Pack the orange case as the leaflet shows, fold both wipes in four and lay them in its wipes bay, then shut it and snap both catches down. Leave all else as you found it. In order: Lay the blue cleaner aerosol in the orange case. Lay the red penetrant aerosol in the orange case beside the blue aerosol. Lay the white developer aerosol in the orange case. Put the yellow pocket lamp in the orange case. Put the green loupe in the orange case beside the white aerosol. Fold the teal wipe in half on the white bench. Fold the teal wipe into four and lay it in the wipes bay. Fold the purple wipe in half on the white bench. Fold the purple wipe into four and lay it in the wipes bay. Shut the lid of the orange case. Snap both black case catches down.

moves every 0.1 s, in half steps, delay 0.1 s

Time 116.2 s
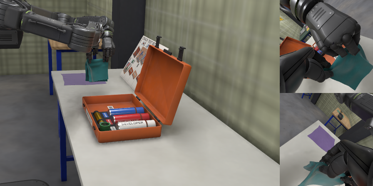C519 R442601663499600502475498597000t513523604i520536603m505536604r492536547l482535542e447557565 L462601668500600498476502597000t513472605i521461605m505461605r492464547l482465542e394563726

B527454500
B522462500
B516472500
B508485499
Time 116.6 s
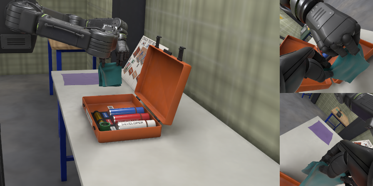C519 R459601647499600502475498597000t513523604i520536603m505536604r492536547l482535542e464556551 L479601652500600498476502597000t513472605i521461605m505461605r492464547l482465542e411563712

hold
hold
hold
hold
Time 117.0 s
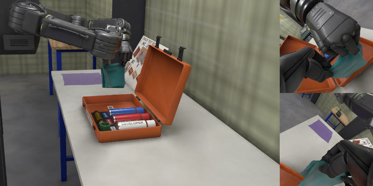C519 R462601644500600502475498597000t513523604i520536603m505536604r492536547l482535542e467556548 L482601649500600498476502597000t513472605i521461605m505461605r492464547l482465542e414563709

hold
hold
hold
hold
